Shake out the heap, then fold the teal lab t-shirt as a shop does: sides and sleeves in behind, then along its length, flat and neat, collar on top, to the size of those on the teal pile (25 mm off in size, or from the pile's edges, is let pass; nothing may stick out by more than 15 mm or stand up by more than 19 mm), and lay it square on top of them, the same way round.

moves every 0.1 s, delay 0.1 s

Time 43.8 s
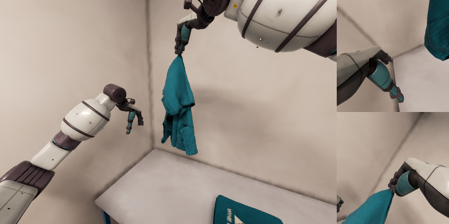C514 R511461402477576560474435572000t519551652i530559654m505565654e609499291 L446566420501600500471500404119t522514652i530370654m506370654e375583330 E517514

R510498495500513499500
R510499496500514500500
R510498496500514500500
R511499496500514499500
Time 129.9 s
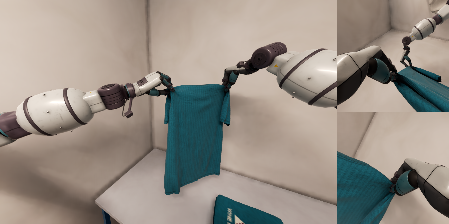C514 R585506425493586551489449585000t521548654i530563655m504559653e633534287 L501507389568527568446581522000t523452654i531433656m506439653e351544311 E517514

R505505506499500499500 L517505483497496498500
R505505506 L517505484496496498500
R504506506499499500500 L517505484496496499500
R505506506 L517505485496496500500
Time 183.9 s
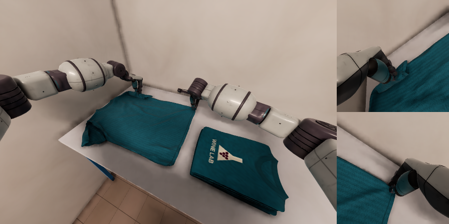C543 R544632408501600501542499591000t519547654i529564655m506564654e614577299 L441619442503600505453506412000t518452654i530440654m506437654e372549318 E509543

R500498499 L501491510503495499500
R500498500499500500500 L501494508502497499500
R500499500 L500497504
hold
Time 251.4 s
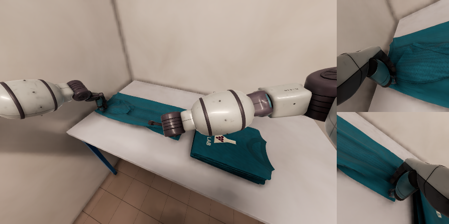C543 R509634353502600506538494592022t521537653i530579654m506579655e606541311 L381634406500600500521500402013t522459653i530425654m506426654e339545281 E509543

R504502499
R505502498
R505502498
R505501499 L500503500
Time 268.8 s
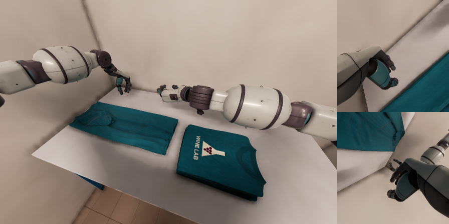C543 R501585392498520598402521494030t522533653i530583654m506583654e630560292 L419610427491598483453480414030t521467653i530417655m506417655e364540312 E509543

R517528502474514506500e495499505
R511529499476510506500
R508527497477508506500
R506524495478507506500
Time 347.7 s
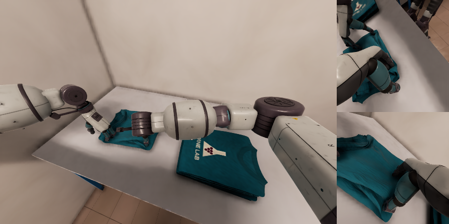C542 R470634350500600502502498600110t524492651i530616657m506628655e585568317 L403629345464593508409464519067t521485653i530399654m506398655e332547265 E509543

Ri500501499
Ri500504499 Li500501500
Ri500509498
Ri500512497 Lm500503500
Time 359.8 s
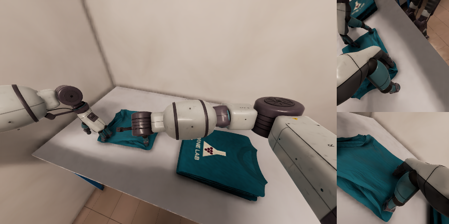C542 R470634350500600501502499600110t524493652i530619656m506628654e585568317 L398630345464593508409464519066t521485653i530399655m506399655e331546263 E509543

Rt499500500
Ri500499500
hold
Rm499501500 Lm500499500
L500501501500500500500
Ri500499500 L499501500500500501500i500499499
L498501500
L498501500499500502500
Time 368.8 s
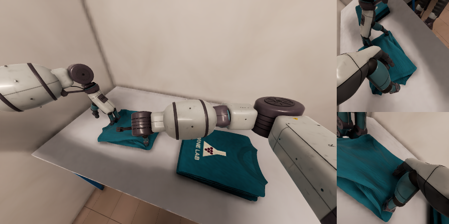C542 R470634350500600501502499600111t525492652i529618656m506628654e585567317 L410614360463593507409462519066t521485653i530399655m505399655e338547279 E509543

hold
Ri501501499
hold
Ri501502499
hold
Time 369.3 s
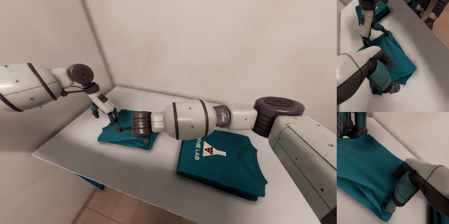C542 R470634350500600502502498600111t525492652i530618656m506628655e585567317 L410614360463593507409462519066t521485653i530399655m505399655e338547279 E509543

Ri500499501
hold
Rm500500499
hold
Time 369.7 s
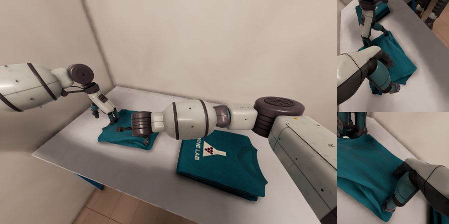C542 R470634350500600502502498600111t524492652i530618657m506628655e585567317 L410614360463593507409462519066t521485653i530399655m505399655e338547279 E509543

hold
Ri500501499
Ri499502499
Rm500500501
hold
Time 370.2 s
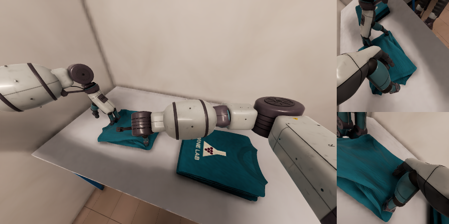C542 R470634350500600501502499600111t524492652i529619656m506629654e585567317 L410614360463593507409462519066t521485653i530399655m505399655e338547279 E509543

Rm500499501
hold
Ri500499500
hold
hold
Ri501498501
Ri501497501
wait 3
Ri499500500
hold
Ri500501500
Rm500500499
hold
hold
Ri500501499
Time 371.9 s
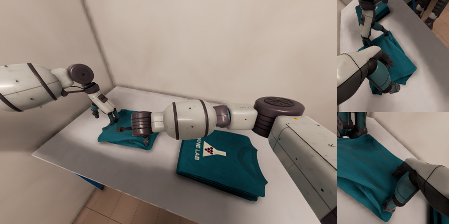C542 R470634350500600502502498600110t525492652i530617657m506628654e585567317 L410614360463593507409462519066t521485653i530399655m505399655e338547279 E509543

hold
Ri500502499m500500501
Ri499500500
Ri499498501m500499501
hold
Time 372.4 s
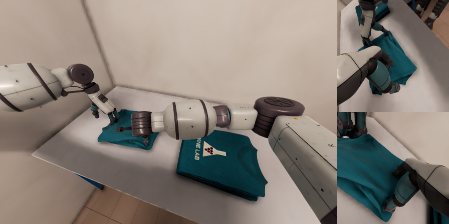C542 R470634350500600501502499600111t525492652i530618656m506629654e585568317 L410614360463593507409462519066t521485653i530399655m505399655e338547279 E509543

hold
Ri501500500
hold
Ri500501500
Ri500501500
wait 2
Ri500501499
hold
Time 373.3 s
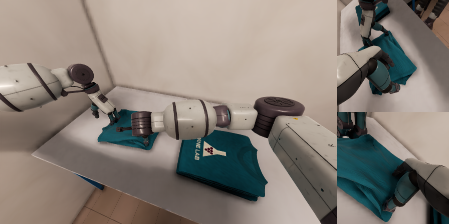C542 R470634350500600502502498600110t525492652i530618657m506628655e585567317 L410614360463593507409462519066t521485653i530399655m505399655e338547279 E509543

Ri500502499m499500500
Ri500500501
Ri500500501
Ri500499500
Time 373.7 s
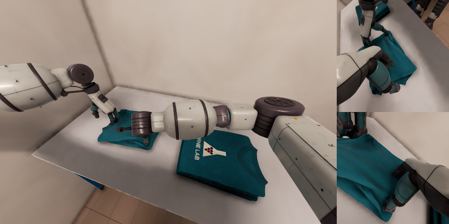C542 R470634350500600502502498600111t525492652i530619656m506628654e585567317 L410614360463593507409462519066t521485653i530399655m505399655e338547279 E509543

hold
Ri500501499
hold
hold
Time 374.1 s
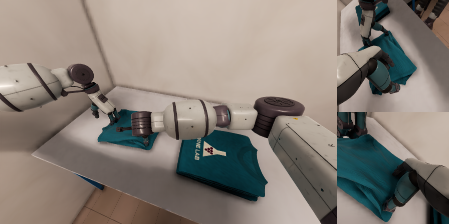C542 R470634350500600502502498600111t524492652i529619656m505628654e585567317 L410614360463593507409462519066t521485653i530399655m505399655e338547279 E509543

Ri500498501m500499500
hold
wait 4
Ri500500499
hold
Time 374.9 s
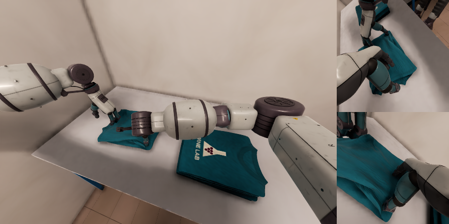C542 R470634350500600502502498600110t524492652i529617657m506628654e585567317 L410614360463593507409462519066t521485653i530399655m505399655e338547279 E509543

Ri500501499
Ri500499501
Ri500497502m500500501
Ri500504500
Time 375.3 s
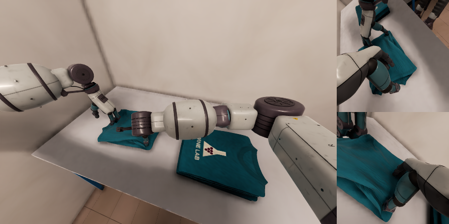C542 R470634350500600502502499600110t525492652i529618656m506628654e585567317 L410614360463593507409462519066t521485653i530399655m505399655e338547279 E509543

Ri500508498
Ri501510497
Ri501509497
Ri501507497m500500499
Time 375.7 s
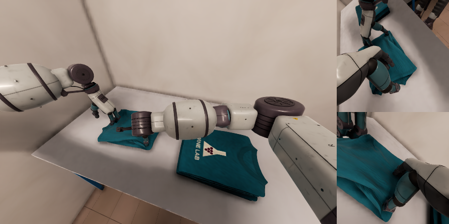C542 R470634350500600502502498600114t525492652i530624655m506628655e585567317 L410614360463593507409462519066t521485653i530399655m505399655e338547279 E509543

Ri500503499
Ri500500501
hold
hold
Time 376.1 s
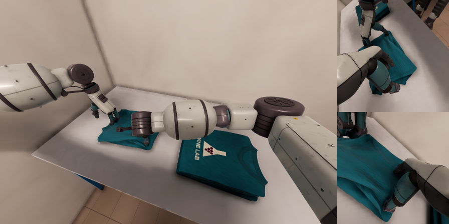C542 R470634350500600501502499600117t524492652i530630653m506629654e585567317 L410614360463593507409462519066t521485653i530399655m505399655e338547279 E509543

hold
hold
Rt501501500i499499500
hold
hold
Rm500499501
Rt500501501
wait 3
Rt500501500
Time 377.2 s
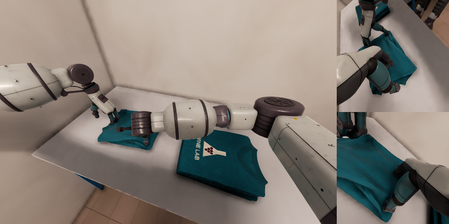C542 R470634350500600502502498600115t524492652i529628654m506628655e585568317 L410614360463593507409462519066t521485653i530399655m505399655e338547279 E509543

hold
hold
hold
Rt500501500
hold
hold
Rt499501500
Rm500500499
hold
hold
hold
Ri501500500m500500501
hold
hold
hold
hold
Rt499501500
hold
hold
hold
hold
Rt498501500m500499500
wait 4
Rt498502501
R501504500i499500500
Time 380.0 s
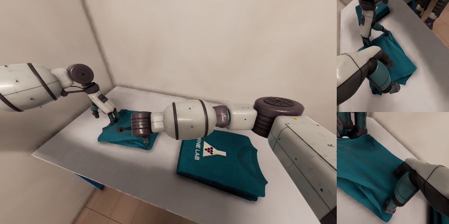C543 R470634350500600502503498600116t523492651i530628654m506628654e585568317 L410614360463593507409462519066t521485653i530399655m505399655e338547279 E509543

hold
hold
hold
hold
Ri501500500
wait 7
Ri499500500m500500501
hold
hold
Rt498501500
hold
hold
Ri501500500m500500499
hold
hold
hold
Rt497502500
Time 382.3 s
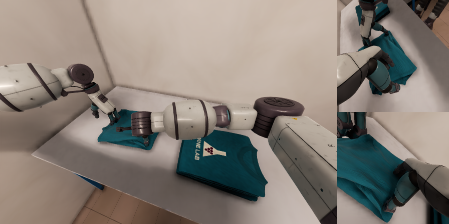C542 R470634350500600501503499600116t522492652i530628654m506629654e585568317 L410614360463593507409462519066t521485653i530399655m505399655e338547279 E509543

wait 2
R501503500t498501500
Ri499500500
R501504500m500499501
Rt499501500
hold
Ri501500500
hold
Lt500498500i500501500m500502500
L499501499500500498500t500495500i500505500m500505500
Rt500501501 L498502497499500496500i500508500
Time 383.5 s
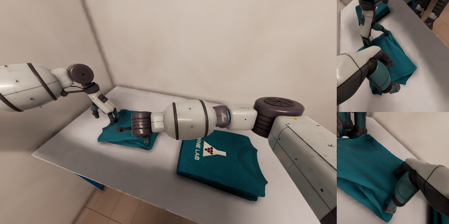C542 R470634350500600502503498600116t521492651i530628654m506628655e585568317 L410614360463593507409463519065t521485653i530399655m505400655e338547279 E509543

L496504494499500494500t500495500i500505500m500505500
L495505492498500493500t500496500i500505500m500505500
L494505490498499491500t500496500i500504500m500505500
L493505489498500490500t500496500
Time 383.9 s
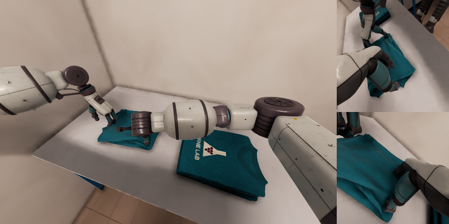C542 R470634350500600502503498600115t522492652i530628654m506628655e585568317 L409615358472596505406471520052t521479653i530407655m505407655e336547275 E509543

Rm499500500 L492507489498500489500t500499500
R500504499 L493507489498500489500t501494499i500504499m500502499
L493507489498499489500t500499500i500500499m501500500
L493506488498500489500i500499500
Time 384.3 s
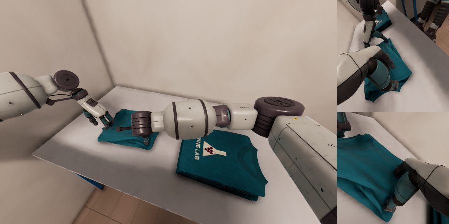C542 R470634350500600502502498600115t522493652i530628654m505628655e585568317 L406618353486599503403486520044t522475653i530411654m505410654e333547268 E509543

L493506488497500489500m500499500
Rt500501500m500500499 L493508489497500489500
L493513490498500490500
L494518491498500490500
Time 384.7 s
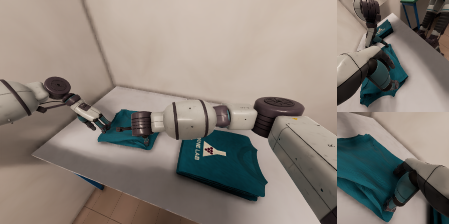C542 R470634350500600502502498600115t522493652i530628654m505629654e585568317 L404621348502600499402502520046t521475653i530409655m506409654e330546261 E509543

L496522493498500492500
L497524497499500495500
Rt500501500m500499501 L499521499
R501503500 L500516500
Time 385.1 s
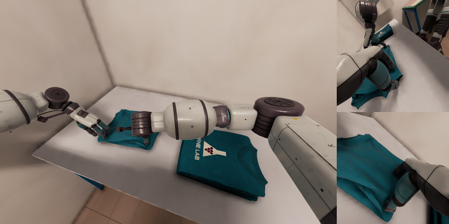C542 R470634350500600501502499600115t522493652i530628654m506629654e585568317 L403630345512599498403512520046t521475653i530409655m506409654e330547259 E509543

L500509500
R501504500
hold
hold
Rt500502501 Lm500500501
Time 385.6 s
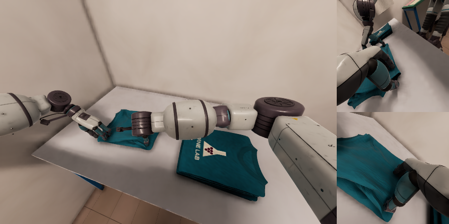C542 R470634350500600502502498600115t522492652i530628654m506628654e585568317 L403633345512599498403512520046t521476653i530409655m506409655e330548260 E509543

Rm500499501
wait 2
L500502500
R500504500 L500503500
Rt501501500m500499500 L500503501
L500503501
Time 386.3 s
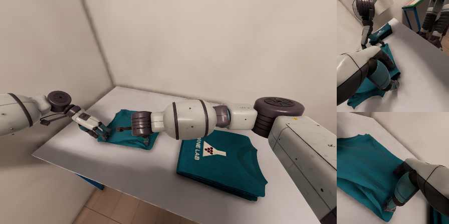C542 R470634350500600502502498600115t522493652i530628654m506628655e585568317 L403633345512599498403512520046t521476653i530409655m506409655e330548260 E509543

Lm501500500
Rm500500499 L500502500
Rt501501500 Lm500500499
L500502500
hold
Rt501500500
hold
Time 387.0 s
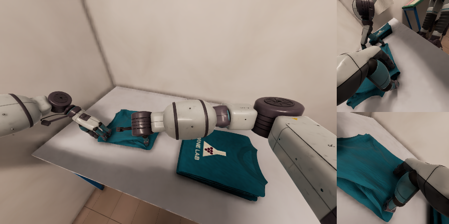C542 R470634350500600501502499600116t522492652i530628654m506628654e585568317 L403634345512599498403512520047t521476653i530409655m506409654e330548260 E509543

Lm500499501
Rm500499501
Ri499500500 L500502500
hold
L500503500m500500501
hold
R500501500
R500501500501501500500
R501501499503501500500
R501500498504502500500
